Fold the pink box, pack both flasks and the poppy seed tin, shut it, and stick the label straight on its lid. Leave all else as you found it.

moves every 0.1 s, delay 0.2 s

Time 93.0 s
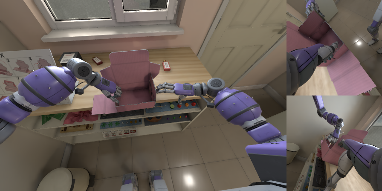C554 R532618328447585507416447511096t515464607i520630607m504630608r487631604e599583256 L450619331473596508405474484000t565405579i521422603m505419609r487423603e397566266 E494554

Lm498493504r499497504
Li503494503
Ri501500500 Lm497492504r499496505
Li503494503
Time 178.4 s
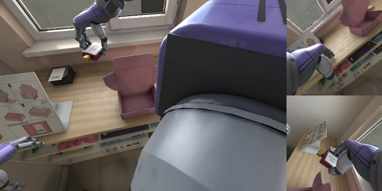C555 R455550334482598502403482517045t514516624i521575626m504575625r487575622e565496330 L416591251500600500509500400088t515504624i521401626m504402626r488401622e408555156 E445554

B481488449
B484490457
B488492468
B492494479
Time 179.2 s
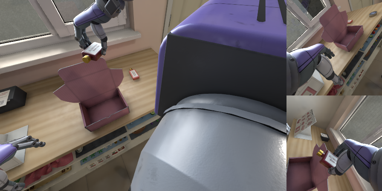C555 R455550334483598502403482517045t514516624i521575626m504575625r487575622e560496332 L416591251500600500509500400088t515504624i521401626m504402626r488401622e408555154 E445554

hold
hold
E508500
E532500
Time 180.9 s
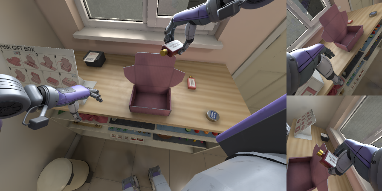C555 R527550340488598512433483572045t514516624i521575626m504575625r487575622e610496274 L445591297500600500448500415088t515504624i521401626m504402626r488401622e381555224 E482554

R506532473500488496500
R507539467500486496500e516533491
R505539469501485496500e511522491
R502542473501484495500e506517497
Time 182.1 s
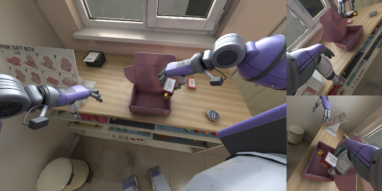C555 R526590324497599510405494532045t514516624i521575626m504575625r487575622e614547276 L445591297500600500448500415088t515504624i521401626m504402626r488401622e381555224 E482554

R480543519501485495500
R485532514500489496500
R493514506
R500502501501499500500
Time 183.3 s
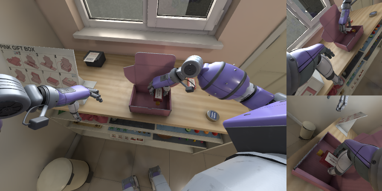C555 R519617332501599510401500512045t515515624i521575626m505575625r488575622e600570281 L445591297500600500448500415088t515504624i521401626m504402626r488401622e381555224 E482554

R500526500
R500515500
hold
hold
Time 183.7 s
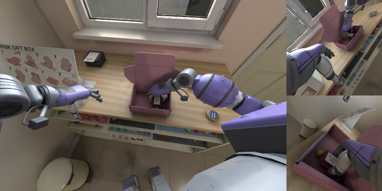C555 R518628332501599511401500512045t515515624i521575626m505575625r488575622e598575279 L445591297500600500448500415088t515504624i521401626m504402626r488401622e381555224 E482554

hold
Rt500519497i499489498m500494499r500497499
R500499500t500506500i500497500m500498500r500499500
Rt500499500i500501500m500501500r500501500
R500498500t500499500i500502500m500502500r500502500
Rt500499500i500502500m500502500r500502500
R500496500t500498500i500502500m500502500r500503500
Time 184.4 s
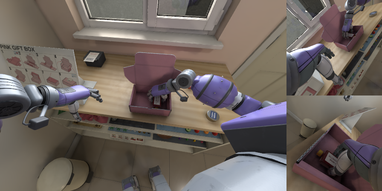C555 R518628332501599511401500512049t515513624i521577626m504577626r488577622e598575279 L445591297500600500448500415088t515504624i521401626m504402626r488401622e381555224 E482554

R500488500t500495500i500506500m500506500r500507500
R501479500t500491500i500511500m500511500r500511500
R501467500t500493500
R501457500t500497500
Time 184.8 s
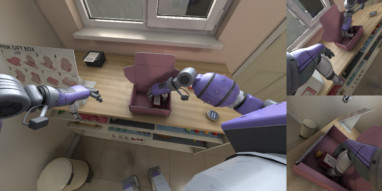C555 R519623332501599511401500512060t515508625i521584626m504583626r488584622e599573280 L445591297500600500448500415088t515504624i521401626m504402626r488401622e381555224 E482554

R509455499
R519459497499501500500
R533471494
R543482493500501500500
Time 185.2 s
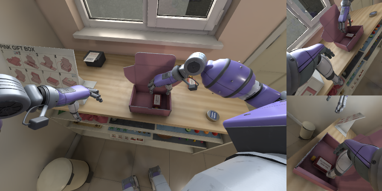C555 R523604331501599511401500513069t515505625i521589626m504589626r488589622e605563281 L445591297500600500448500415088t515504624i521401626m504402626r488401622e381555224 E482554

R540488494500501500500
R531491495
R524492496e509424497
R526492496e500417499
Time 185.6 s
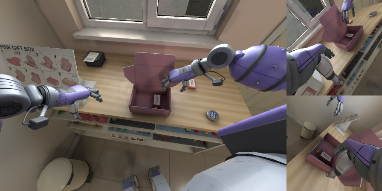C555 R539598329501599511401500514069t515505625i521589626m504589626r488589622e617539274 L445591297500600500448500415088t515504624i521401626m504402626r488401622e381555224 E482554

R538489497500501500500
R549487500500502500500
R551492509500502500500
R547499520499502500500
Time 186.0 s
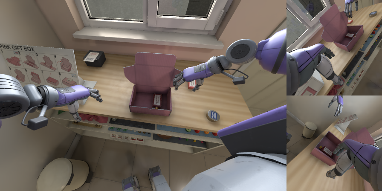C555 R555593327502599511401500515069t515505625i521589626m504589626r488589622e617510270 L445591297500600500448500415088t515504624i521401626m504402626r488401622e381555223 E482554

R537506532
R529511541500501500500
R524515546
R523516547500501499500
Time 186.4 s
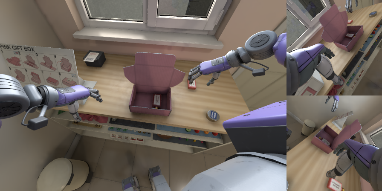C555 R571595340501599511402499517069t515505625i521589626m504589626r488589622e618519271 L445591297500600500448500415088t515504624i521401626m504402626r488401622e381555223 E482554

R523517547500502499500
R522516546500503499500
R521516546
R518515542
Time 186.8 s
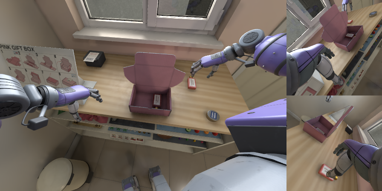C555 R581602360501599510402499519069t515505625i521589626m504589626r488589622e611547282 L445590297500600500448500415088t515504624i521401626m504402626r488401622e381555223 E482554

R509509526
hold
hold
hold
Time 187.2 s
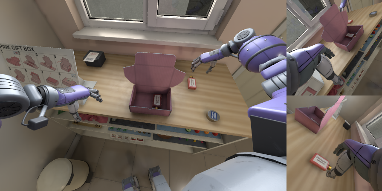C555 R586606372501599510402499520069t515505625i521589626m504589626r488589622e600553294 L445591297500600500448500415088t515504624i521401626m504402626r488401622e381555223 E482554

R493515494
R487529489
R487532489
R490529491
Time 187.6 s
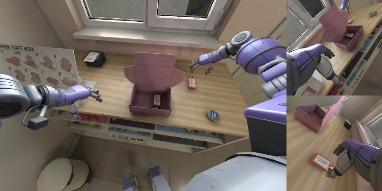C555 R583612369502599510402500520069t515505625i521589626m504589626r488589622e602556291 L445591297500600500448500415088t515504624i521401626m504402626r488401622e381555223 E482554

R494525495
R497522498500499500500
R499520500
R500518500
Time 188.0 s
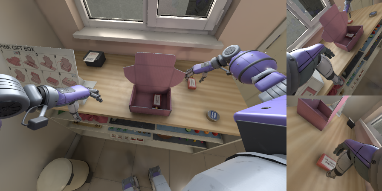C555 R580623367502599510402500519069t515505625i521589626m504589626r488589622e600561289 L445591297500600500448500415088t515504624i521401626m504402626r488401622e381555223 E482554

R500511500
hold
hold
hold
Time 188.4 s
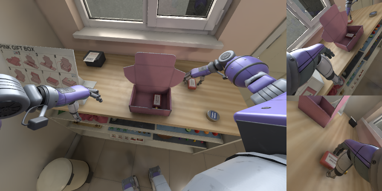C555 R580628367502599510402500519069t515505625i521589626m504589626r488589622e598563290 L445591297500600500448500415088t515504624i521401626m504402626r488401622e381555223 E482554

R501501500t500505500i500496500m500495500r500495500
Rt500511500i500490500m500489500r500489500
R500502500t500512500i500489500m500488500r500488500
Rt500511500i500489500m500488500r500488500
Rt500501500i500488500m500487500r500488500
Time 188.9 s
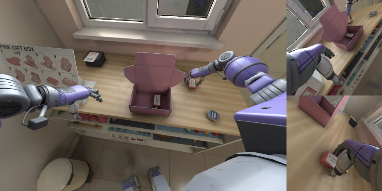C555 R580629366502599510402500519051t515514625i521580626m504579626r488579622e598563290 L445591297500600500448500415088t515504624i521401626m504402626r488401622e381555223 E482554

Rt500502499i500498499m500498499r500499500
Rt500515498i500495499m500498498r500498499
R501501500t501528495i500493498m500498498r500499499
R500498500t501528494i500489498m500495498r500497499
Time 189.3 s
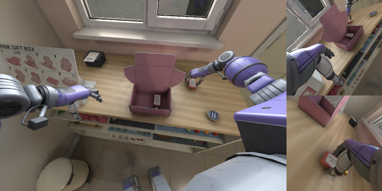C555 R580629366502599510402500519047t516513624i521575625m504575626r488575622e598563290 L445591297500600500448500415088t515504624i521401626m504402626r488401622e381555223 E482554

R499485500t501528494i500485497m500491498
R500471500i500484497m500490498
R500464500
R500462500t500527494
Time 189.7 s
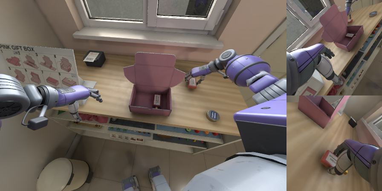C555 R580623366502599510402500519045t516516624i521576625m504576626r487575622e600561289 L445590297500600500448500415088t515504624i521401626m504402626r488401622e381555223 E482554

R500462500
R500467500
R500480500
R500492500
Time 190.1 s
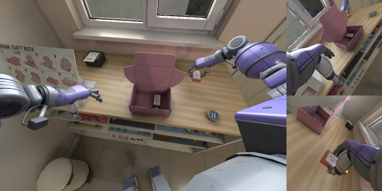C555 R580608367502599510402500519045t516516625i521576625m504576626r487575622e604555288 L445591297500600500448500415088t515504624i521401626m504402626r488401622e381555223 E482554

hold
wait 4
R499500500
hold
Rt499527494
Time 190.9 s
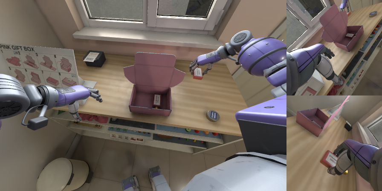C555 R580606367502599510402500519045t516516625i521576625m504576626r487575622e605554288 L445591297500600500448500415088t515504624i521401626m504402626r488401622e381555223 E482554

hold
hold
B500501497
B499502486
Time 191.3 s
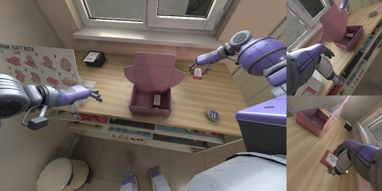C555 R580606367502599510402500519045t516516624i521576625m504576626r487575622e605554288 L445591297500600500448500415088t515504624i521401626m504402626r488401622e381555223 E482554

B498504470
B497506455
B496508444
B495509435
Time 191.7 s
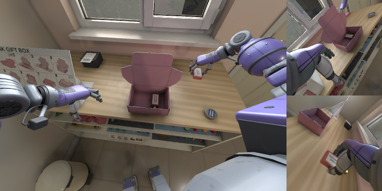C555 R580606367502599510402500519045t515516624i521576625m504576626r487575622e606554285 L445591297500600500448500415088t515504624i521401626m504402626r488401622e381555225 E482554

B494509431
B494509429
B495509430
B496509437
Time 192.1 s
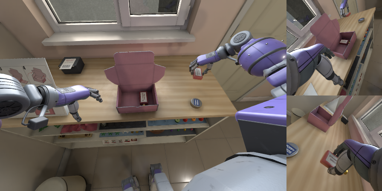C555 R580606367502599510402500519045t515516624i521576625m504576626r487575622e606554284 L445591297500600500448500415088t515504624i521401626m504402626r488401622e381555226 E482554

B496508445
B497505459
B498503473
B499501488
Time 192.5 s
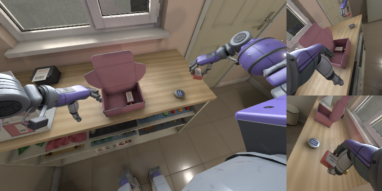C555 R580606367502599510402500519045t515516624i521576625m504576626r487575622e606554286 L445591297500600500448500415088t515504624i521401626m504402626r488401622e381555225 E482554

hold
hold
hold
hold
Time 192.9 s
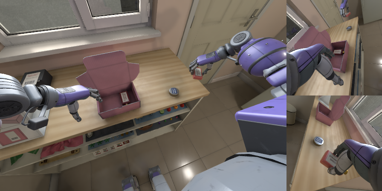C555 R580606367502599510402500519045t515516624i521576625m504576626r487575622e605554288 L445591297500600500448500415088t515504624i521401626m504402626r488401622e381555223 E482554

R479496495500497500500 L493501498500498500500
R459493491500495500500 L486501497500496500500
R449491488500494500500 L483502495500495500500
R450492488500494500500 L483502495500495500500
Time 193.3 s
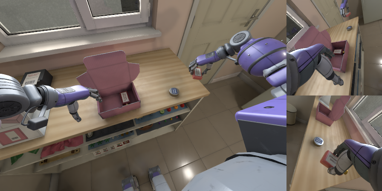C555 R574605365502599510401500516045t515516624i521576625m504576626r487575622e605555287 L443591296500600500449500414088t515504624i521401626m504402626r488401622e380553221 E482554

R452494488500494500500 L484501496500495500500
R453495487500494500500 L485501497500495500500
R452497485500494501500 L484502496500495500500
R453498485500494501500 L483502496500495500500
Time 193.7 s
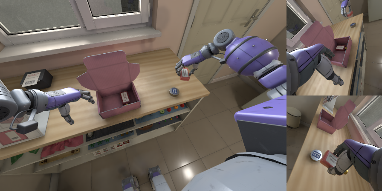C555 R553603360502599510400501508045t515516624i521576625m504576626r487575622e602557289 L436591294500600500456500410088t515504624i521401626m504402626r488401622e379550214 E482554

R453499484500494501500e488508509 L484501496500495500500
R452501483500494501500e486509510 L484501496500495500500
R453501483500494500500e483511510 L484502496500496500500
R453502482500494500500e480512511 L484502496501496500500
